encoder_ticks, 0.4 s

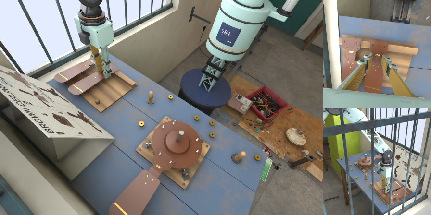R joints 21 58 85 0 37 -20, 861 -326 45, 0 0 -100, 3 100 0, 35. Torso joints 158. Camera 1219 199 610, -53 -27 -81, -59 80 12
2291,2707,3019,2047,2463,1825,35,158

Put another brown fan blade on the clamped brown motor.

2287,2684,3030,2047,2476,1801,25,158
